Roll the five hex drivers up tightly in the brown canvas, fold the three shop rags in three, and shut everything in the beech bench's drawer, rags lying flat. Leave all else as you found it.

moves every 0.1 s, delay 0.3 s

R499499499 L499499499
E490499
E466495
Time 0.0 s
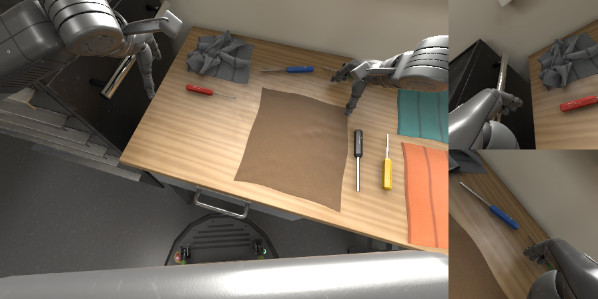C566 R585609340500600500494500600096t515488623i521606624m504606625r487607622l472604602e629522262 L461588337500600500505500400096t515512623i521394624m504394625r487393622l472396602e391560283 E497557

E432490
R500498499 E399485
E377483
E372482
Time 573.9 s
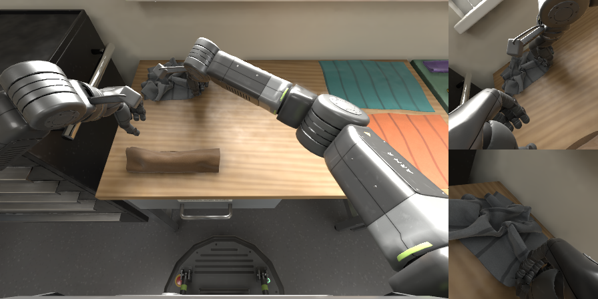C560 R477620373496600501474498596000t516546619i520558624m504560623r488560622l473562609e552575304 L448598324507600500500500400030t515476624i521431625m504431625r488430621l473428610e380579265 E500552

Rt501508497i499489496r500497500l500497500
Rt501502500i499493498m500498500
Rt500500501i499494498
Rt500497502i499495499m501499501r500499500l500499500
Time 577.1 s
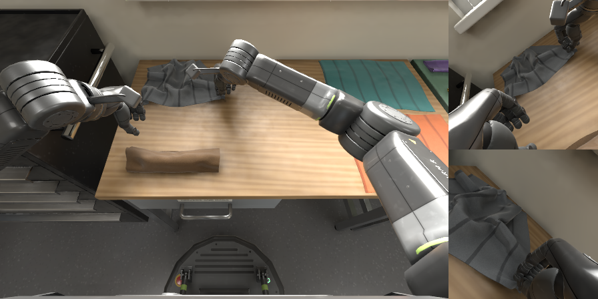C560 R501617369495600504481495598000t514549621i522554625m504552624r488550622l472551609e578578301 L448597323507600500500500400030t515476624i521431625m504431625r488430621l473428610e380579264 E500552

R512499498t503511495
Ri498489495l501499500
Ri498489496r500502500l501501500
Rt503510496m500497498l500502500
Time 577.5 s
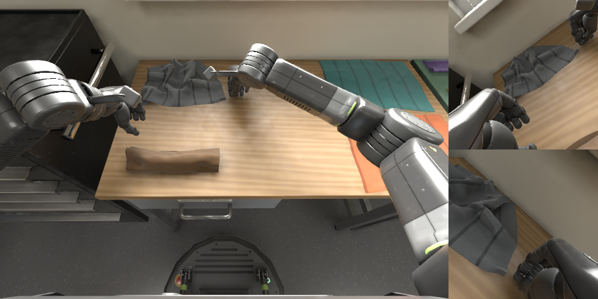C560 R511616368495600505484494599000t514550621i522554625m504553625r488549622l472551609e584579298 L448597324507600500500500400030t515476624i521431625m504431625r488430621l473428610e380579264 E500552

R499497500t501500498i499496498m499502499r500506500l500505500
R497495501t500486502i500506500m499508501r500507500l499510500
R493493503t500478502i501511500m500509500r500510500l500510500
R490492504i500511501m500510501r500508500l500507500
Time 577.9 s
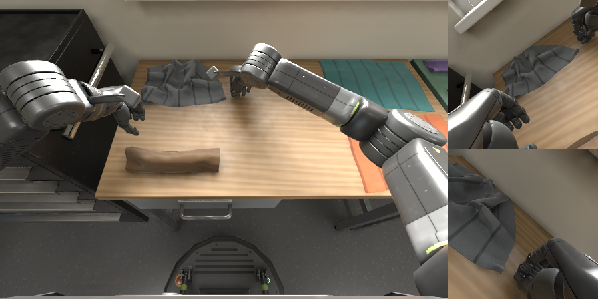C560 R511616368495600505484494599000t514550621i521555626m504553625r488551622l472552609e584579298 L448597324507600500500500400030t515476624i521431625m504431625r488430621l473428610e380579264 E500552

R488493504500501501500t500489501r500508500l500507500
R488495504499502502500t500497501i500502500l500505500
R487498504498503502500r500503500
R486499503498503502500
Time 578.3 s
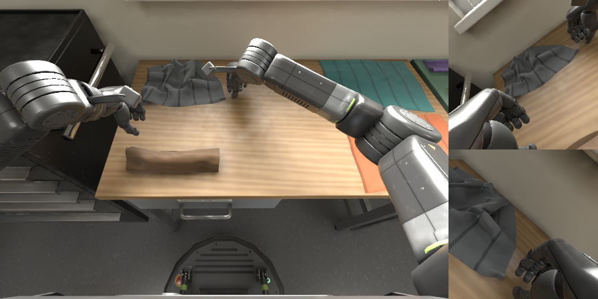C560 R508614369495600505484494599018t514531623i522564626m504562625r488561621l472563609e581578300 L448597324507600500500500400030t515476624i521431625m504431625r488430621l473428610e380579264 E500552

R485500503498503502500t501501500i499499499
R486500503499503502500
R487501502499503502500
R490502502499503501500
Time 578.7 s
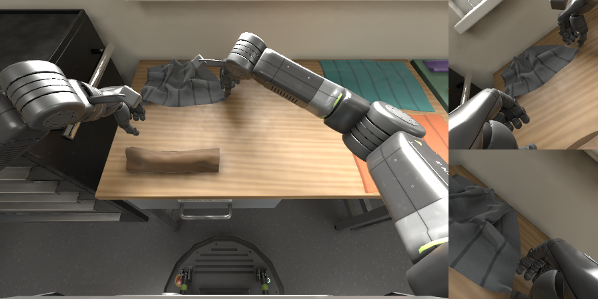C560 R501614371492600502488497599023t514528624i522566626m504565625r488566621l472567609e573577302 L448597323507600500500500400030t515476624i521431625m504431625r488430621l473428610e380579264 E500552

R493505501499502501500
R497506500
R499507500
R500506500
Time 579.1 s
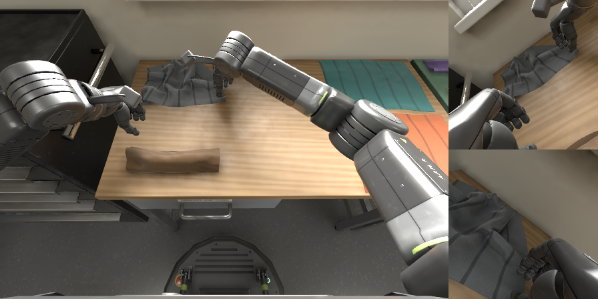C560 R496615372490599501492498600022t515528624i521565625m504565625r488566621l472568609e569577303 L448597323507600500500500400030t515476624i521431625m504431625r488430621l473428610e380579264 E500552

R500505499
R500502499
hold
R501499499
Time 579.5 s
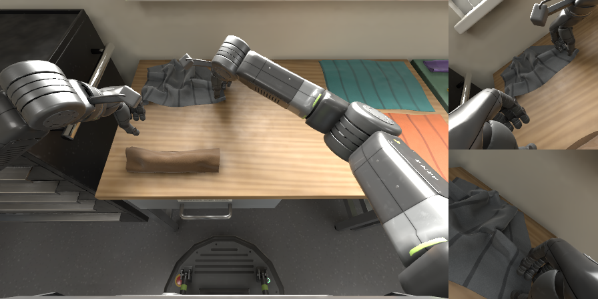C560 R495618373490599500493499600022t515528624i521565625m504565625r488566621l472568609e567579302 L448597323507600500500500400030t515476624i521431625m504431625r488430621l473428610e380579264 E500552

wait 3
R501500499
hold
R501500499
hold
hold
R502500499m501500500
R504500499
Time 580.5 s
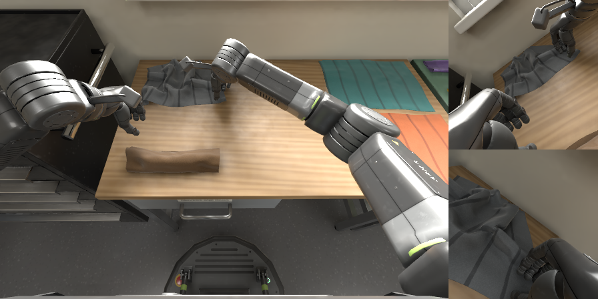C560 R495619373490599501493499600022t515528624i521565625m504565625r488566621l472568609e567579302 L448597324507600500500500400030t515476624i521431625m504431625r488430621l473428610e380579264 E500552

R506501498
R511501497
R515501496
R519501495m499501501
R521502494t500501500r500497500l500498500
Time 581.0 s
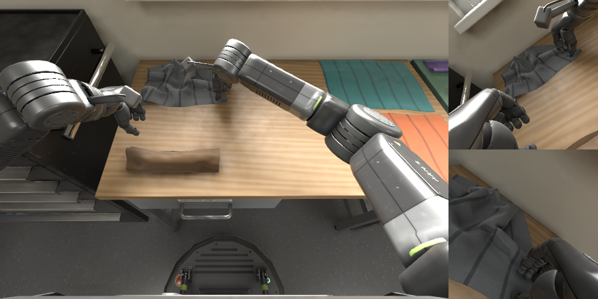C560 R497619372489599501493498600022t515528624i521565625m505565625r488566621l472568609e569580302 L448597324507600500500500400030t515476624i521431625m504431625r488430621l473428610e380579265 E500552

R522502494t500505499i500498500m499500500r500495500l500495500
R522502494t500507498i500497499m500499500
R522503494
R522502494t500502500i500499500
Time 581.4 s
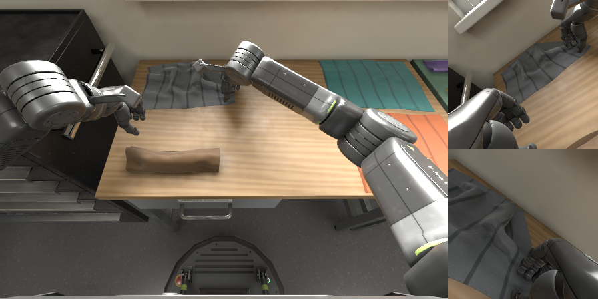C560 R505619370489599501493498600019t516530624i521565625m504564624r488563622l472565609e577581300 L448597324507600500500500400030t515476624i521431625m504431625r488430621l473428610e380579265 E500552

R522502494t500499501
R522502494t499498501r500499500
R522502494l500499500
R522503494t499497501r500499500
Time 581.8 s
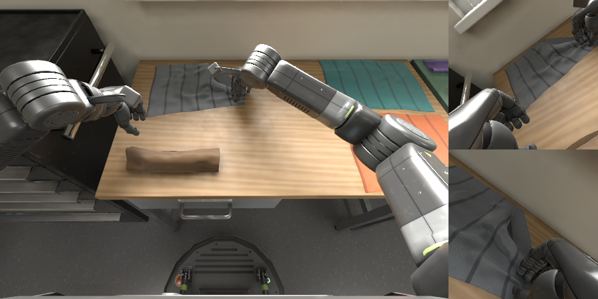C560 R512619369490599501493498600012t516535623i521563624m504562624r488561621l472563609e583582298 L448597324507600500500500400030t515476624i521431625m504431625r488430621l473428610e380579265 E500552

R522503494i500501500r500499500
R522503494t499496501
R522503494
R522504494
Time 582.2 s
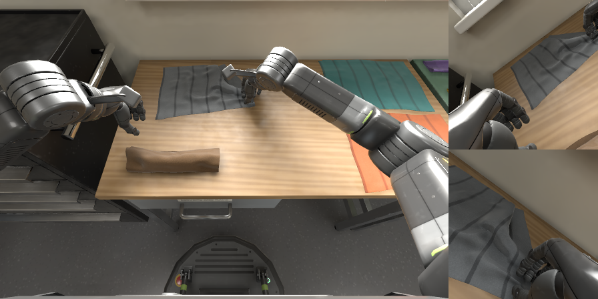C560 R522619367489599501493498600013t517534623i521563625m504562624r488560621l472562609e592582294 L448597324507600500500500400030t515476624i521431625m504431625r488430621l473428610e380579265 E500552

R521504494
R517503495
R512503496i500501501
R508503497t498497501
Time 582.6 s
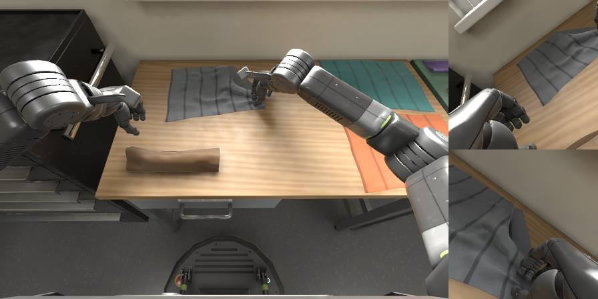C560 R530619365489599501493498600014t517534623i521563625m504562624r488559621l472562609e598582290 L448597324507600500500500400030t515476624i521431625m504431625r488430621l473428610e380579265 E500552

hold
Rl500499500
R502503499r500499500
Ri500499500
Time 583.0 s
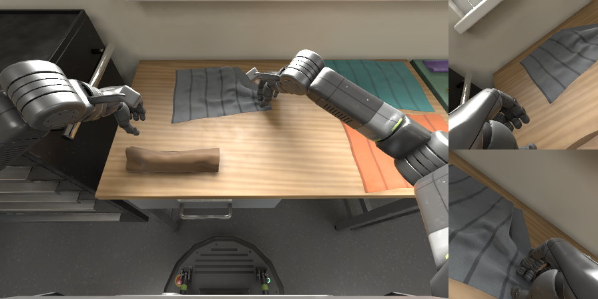C560 R533619364489599501493498600016t517533624i521564626m504562624r488559621l472561609e601582288 L448597324507600500500500400030t515476624i521431625m504431625r488430621l473428610e380579265 E500552

R501499499500500500500
Rr500502500l500502500
R501498500500500500500t499497500i500500499m500502501r500505500l500505500
R501494500i500501500r500506500l501506500
R500490501t499498500
R498487504500499500500
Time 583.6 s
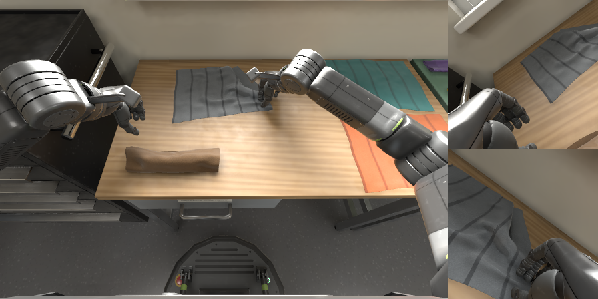C560 R533619364489599500493499600017t516531624i521563625m504563624r488561621l472563609e601582288 L448597324507600500500500400030t515476624i521431625m504431625r488430621l473428610e380579265 E500552

R497488507500498500500
R494491513500496499500
R492494518500494499500
R491496523500493498500
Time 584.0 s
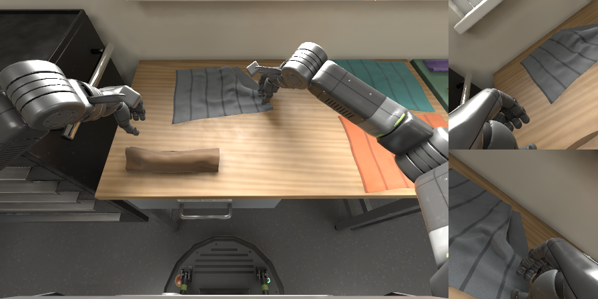C560 R533615365490599500492499600020t515529624i521565626m504564625r488565621l473567609e600581289 L448597324507600500500500400030t515476624i521431625m504431625r488430621l473428610e380579265 E500552

R490498525501492498500
R489498525501491498500
R489499524501491498500
R489498525501492499500
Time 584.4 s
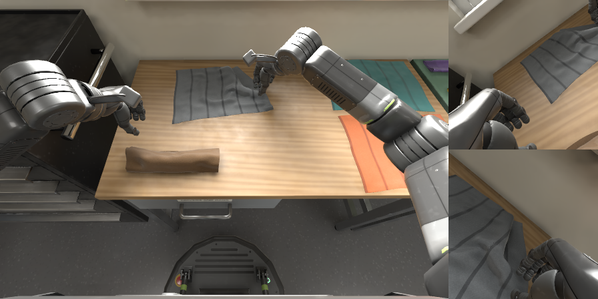C560 R529614375492600499481500598020t515529624i521565626m504564625r488565621l473567609e592577295 L448597324507600500500500400030t515476624i521431625m504431625r488430621l473428610e380579264 E500552

R490499525501492499500
R491499523501493498500
R492501519501494498500
R494503513501496499500
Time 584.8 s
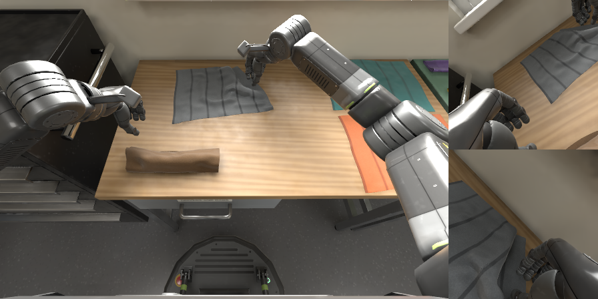C560 R524614386495600498469500595020t515529624i521565626m504564625r488565621l473567609e582574301 L448597323507600500500500400030t515476624i521431625m504431625r488430621l473428610e380579264 E500552

R497505508501498500500
R499507504
R499508502
R499509501500500500500
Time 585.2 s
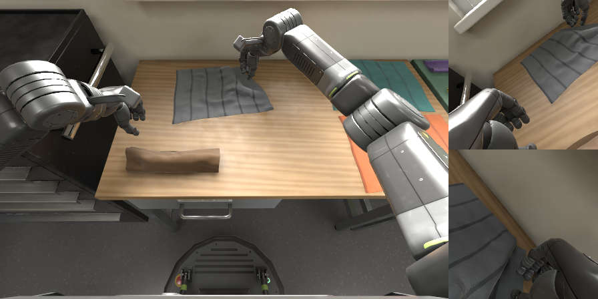C560 R521615392497600499463500593020t515529624i521565626m504564625r488565621l473567609e573572304 L448597323507600500500500400030t515476624i521431625m504431625r488430621l473428610e380579264 E500552

R499507501
R499505500
R500503499
R501503499
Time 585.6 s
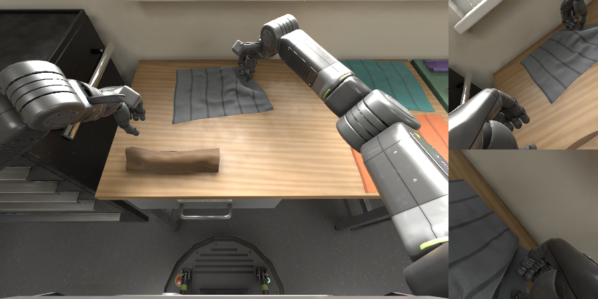C560 R520619394497600499462500593020t515529624i521564625m504564625r488565621l473567609e571573304 L448597323507600500500500400030t515476624i521431625m504431625r488430621l473428610e380579264 E500552

hold
Ri501501500m500501501
hold
Rm499502501
R503502499500501500500i500502500
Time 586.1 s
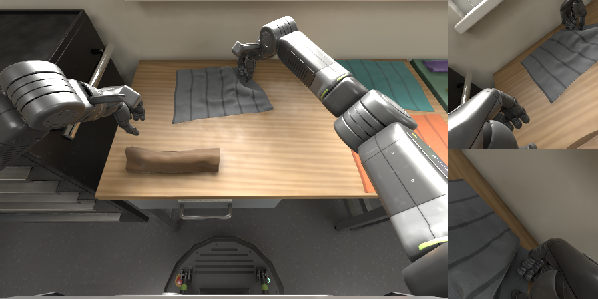C560 R520619394497600499462500593020t515529624i521564625m504563625r488565621l473567609e570573304 L448597324507600500500500400030t515476624i521431625m504431625r488430621l473428610e380579265 E500552

R505502500500502500500t500501501m500503502
R509502500500504500500
R512502501500506500500i500499500
R515502501500508500500
R516502502499509500500
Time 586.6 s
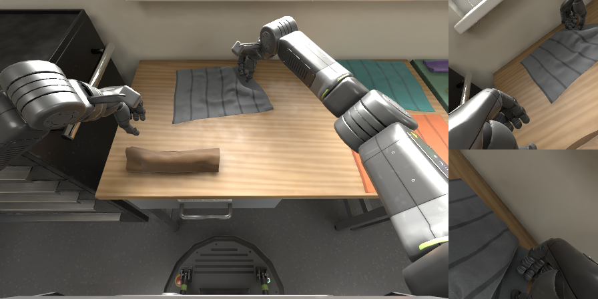C560 R521619395496600499465499594021t515530625i521565625m504564625r488565621l473567609e571573304 L448597324507600500500500400030t515476624i521431625m504431625r488430621l473428610e380579265 E500552

R517503502499509500500
R518502502500509500500
R519502501500508500500t499499499
R520503500500507500500
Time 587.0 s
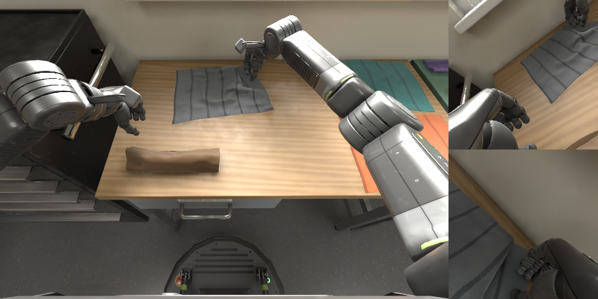C560 R527619396496600500476499597020t515530625i521564625m504564626r488565621l473567609e573573304 L448597324507600500500500400030t515476624i521431625m504431625r488430621l473428610e380579265 E500552

R521503498499506500500
R523502497499505500500
R524503496499504500500m499502500
R525503495500504499500
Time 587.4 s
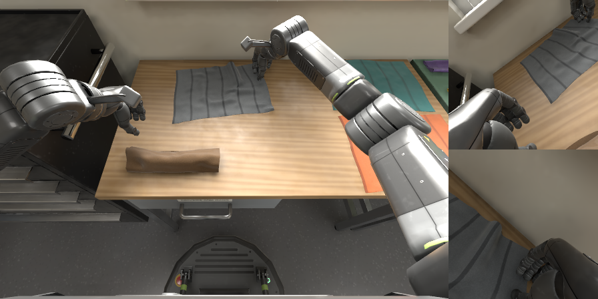C560 R534619397496600501486499599020t515529624i521564625m504564625r488565621l473567609e577574302 L448597324507600500500500400030t515476624i521431625m504431625r488430621l473428610e380579265 E500552

R525502495499504499500m499502501
R525502496499503500500
R525503496499503500500t500503500i500499500m501500500r500495500l500495500
R525503495500503500500t501507498i499496499m501499499
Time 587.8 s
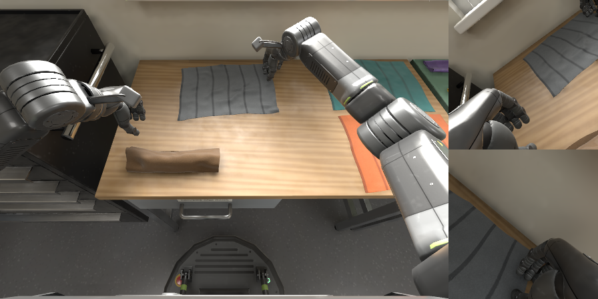C560 R543619395496600501491499600020t515530624i521564625m503565625r488565621l473567609e583575300 L448597324507600500500500400030t515476624i521431625m504431625r488430621l473428610e380579264 E500552

R525503495500503500500t501508498m500498500l500496500
R525502495499503500500t500504499r500498500l500498500
R525502495499503500500t500501500m500500501
R525502495500503500500t500498501i501500500l500499500
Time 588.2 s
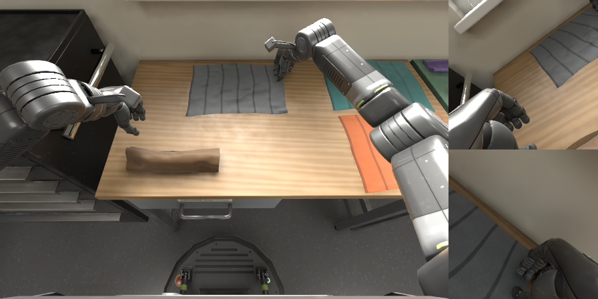C560 R551619394496600501495499600013t516534623i521562625m504563624r488560621l473563609e587575298 L448597324507600500500500400030t515476624i521431625m504431625r488430621l473428610e380579264 E500552

R524502495500503500500t500497501r500499500l500499500
R525502495499504500500t499497501i500501501
R525503496t499497501l500499500
R524503496499503499500t499497501r500499500
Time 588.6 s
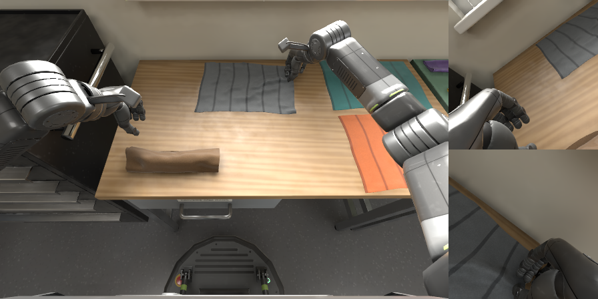C560 R562619393496600501499498600011t516536623i521561624m504561624r488559621l473561609e594576295 L448597324507600500500500400030t515476624i521431625m504431625r488430621l473428610e380579264 E500552

R522503495499503499500l500499500
R518503496500503500500
R513503497
R509503497
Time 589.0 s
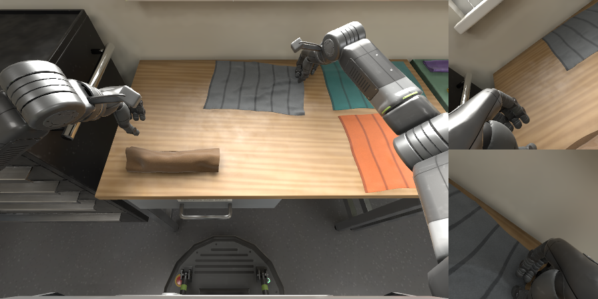C560 R571619392496600501503499600013t516534624i521561625m504562624r488558621l473560609e598576293 L448597324507600500500500400030t515476624i521431625m504431625r488430621l473428610e380579265 E500552

hold
hold
R502503498
hold
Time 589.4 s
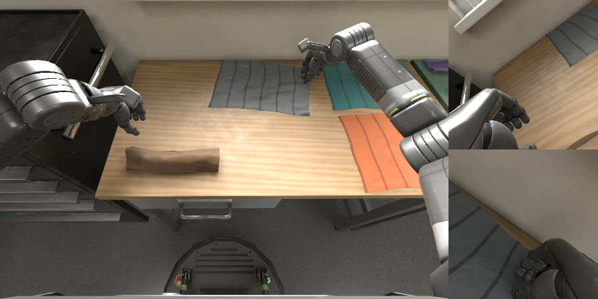C560 R574619392496600502505499600013t516534624i521561625m504562624r488558621l473559609e600576292 L448597324507600500500500400030t515476624i521431625m504431625r488430621l473428610e380579265 E500552

Rt499497501i500501500m500502501r500501500l500501500 L501499500t500504500i500496500m500496500r500497500l500496500
R502502498t498489502i500509501m500509502r499510502l499508502 L502499504502500500500t500509500i500490500m500491500r500491500l500491500
R501500498t498478502i500521501m500516502r499524501l499524501 L504500511504500499500t501514500i500486500m500486500r500487500l500486500
R500497498t499473500i500524500m500521501r500527500l500524500 L506501520506500498500t501516500i500484500m500484500r500486500l501487499
R496494498t500475499i500518499m500518500l501520497 L508502528508500498500r500489500
R487490497501500500500t500482498m500518498r501510499 L510502535510500497500t500506500
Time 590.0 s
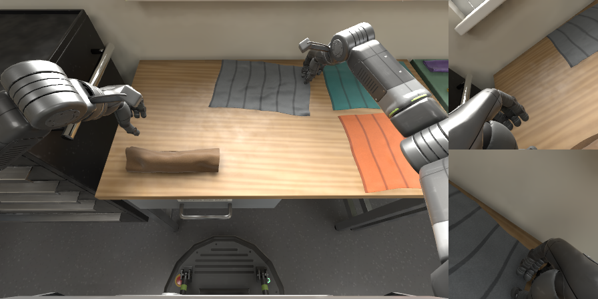C560 R574619392496600501505499600029t515526625i521572626m504569626r487569623l471570611e600576292 L449597326507600503500503400048t515484624i521421626m504422625r488421622l472418610e380580265 E500552

R477488497503499501500t500494499m500508499l501506499 L511502537511500497500l500499500
R468487497505499501500t500501500m500502500 L510502534511500497500
R461488496506498501500 L508502528510501498500l499498500
R457488496506498501500m500498500 L505501519507501498500
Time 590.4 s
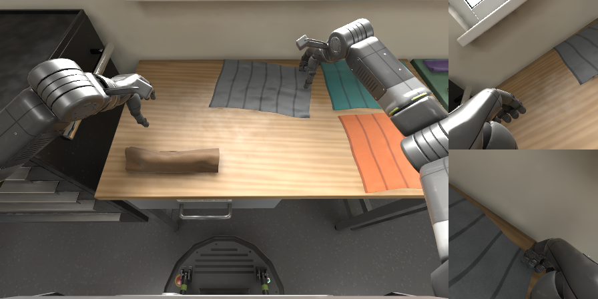C560 R570616391496600502505498600074t515501624i521589625m504590625r488588622l472590609e600575292 L452598338511599514500514401069t515495624i521411626m504411625r488411622l473410609e383583267 E500552

R457488496506498502500 L503501511504500499500
R461489497505498502500t500501500e489501506
R468491497504498501500 L501499500
R478493498503499501500
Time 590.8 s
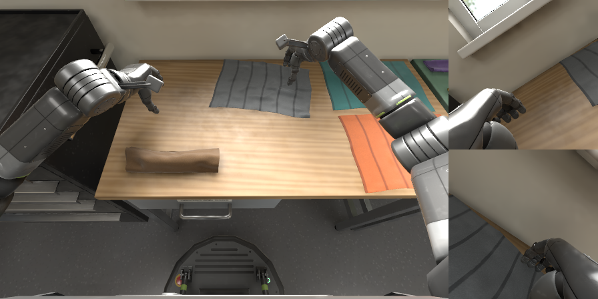C560 R552611390494599512502488599071t515504624i521590625m504589625r488589622l473590609e596578293 L455600350514596525500525403070t515496624i521411626m504411625r488410622l473410609e388587270 E500552

R487496498502500501500
R495498498
hold
hold
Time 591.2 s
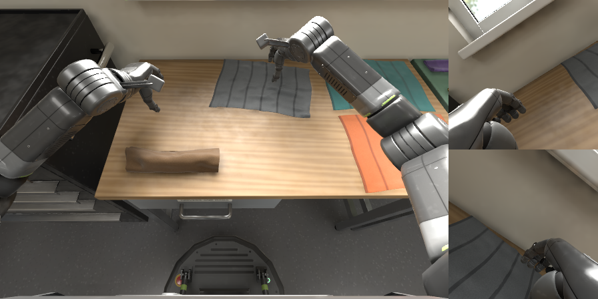C560 R541608389492598516501484599071t515504624i521590625m504589625r488589622l473590609e593578295 L456599350514596525500526403070t515496624i521411626m504411625r488410622l473410609e389587270 E500552

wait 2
B499499500
B494493500
B486484500
L503497497501500500500 B476473501
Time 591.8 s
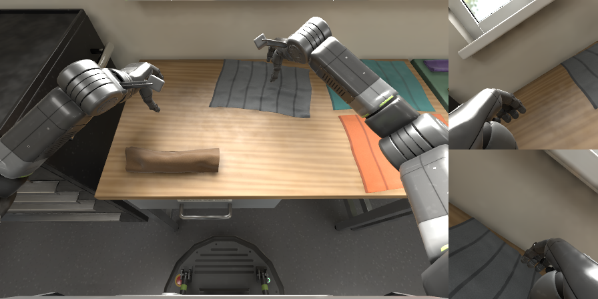C560 R541608389492598516501484599071t515504624i521590625m504589625r488589622l473590609e592578295 L456599350514596525500526403070t515496624i521411626m504411625r488410622l473410609e389587270 E500552

R504497497 B468465501
B463458500
B460455500
L499501502 B458452501
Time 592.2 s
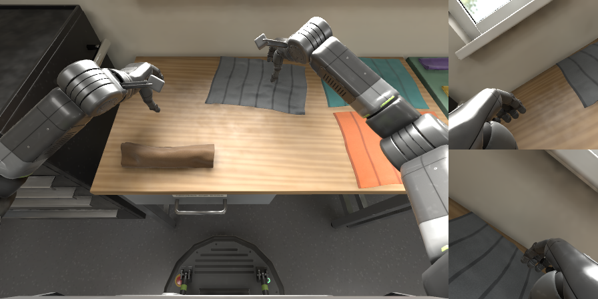C560 R542608388492598516501484599071t515504624i521590625m504589625r488589622l473590609e597578291 L457600349514596526500526403070t515496624i521411626m504411625r488410622l473410609e392587267 E500552

B459454501
B462457500
B467463500
B474470501
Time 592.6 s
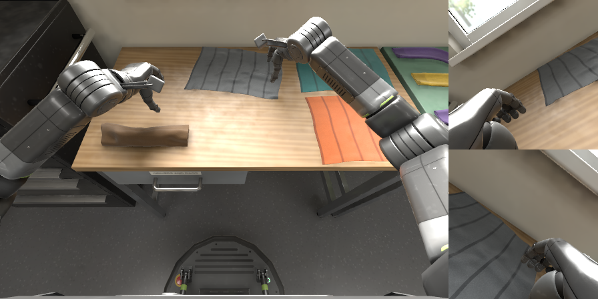C560 R541608389492598516501484599071t515504624i521590625m504589625r488589622l473590609e595578293 L456599350514596526500526403070t515496624i521411626m504411625r488410622l473410609e391587268 E500552

B482480501
B491490500
hold
hold
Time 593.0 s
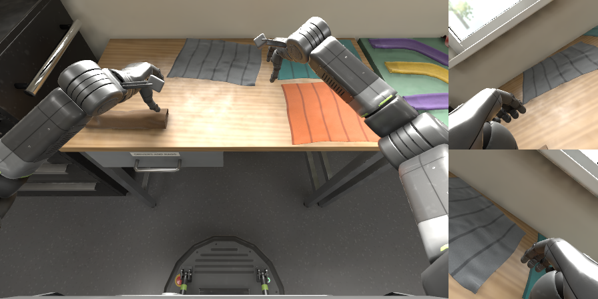C560 R541608390492598517501483599071t515504624i521590625m504589625r488589622l473590609e592578295 L455599351513596526500526404070t515496624i521411626m504411625r488410622l473410609e388588271 E500552

hold
hold
hold
hold
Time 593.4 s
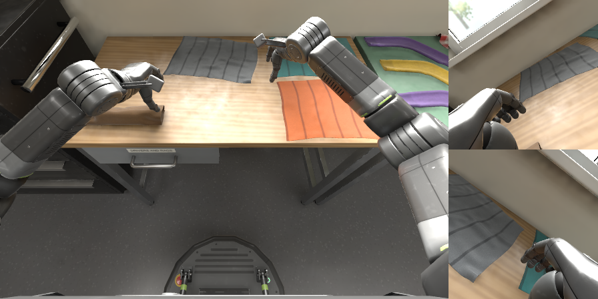C560 R541608390492598516501484599071t515504624i521590625m504589625r488589622l473590609e592578295 L455600351514596526500526403070t515496624i521411626m504411625r488410622l473410609e389587270 E500552

hold
hold
hold
hold
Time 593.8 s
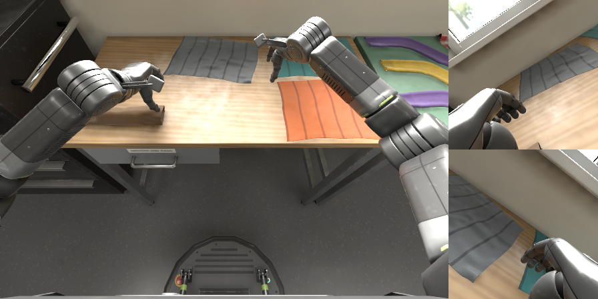C560 R541608389492598516501484599071t515504624i521590625m504589625r488589622l473590609e592578295 L456599351514596526500526403070t515496624i521411626m504411625r488410622l473410609e388587270 E500552

R498499498501500500500 L501500504
R494500498 L501502510501500500500
R488501498503500501500 L502504519
R483501498504500502500 L502506528502500500500
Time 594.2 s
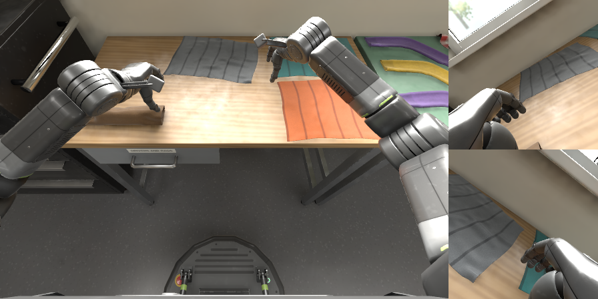C560 R541608389492598516501484599071t515504624i521590625m504589625r488589622l473590609e592578295 L456600351514596526500526403070t515496624i521411626m504411625r488410622l473410609e389587270 E500552

R478501497505499502500 L503508536503500500500
R475501496506499502500 L503510542503500500500
R474503496506499502500 L503510544503500500500
R474503496506499502500 L503511544504500500500
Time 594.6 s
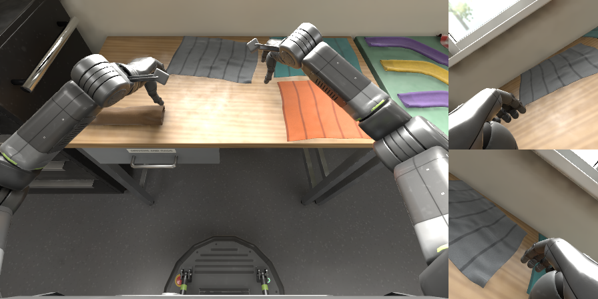C560 R535609389490597521501479598071t515504624i521590625m504589625r488589622l473590609e591580295 L456602361514595527500528404070t515496624i521411626m504411625r488410622l473410609e392589273 E500552

R475503496506499501500 L503511541504500500500
R477504496505500501500 L503511539503500500500e521497518
R481505497504500501500 L502511533503500500500
R484508498503500501500 L501512527
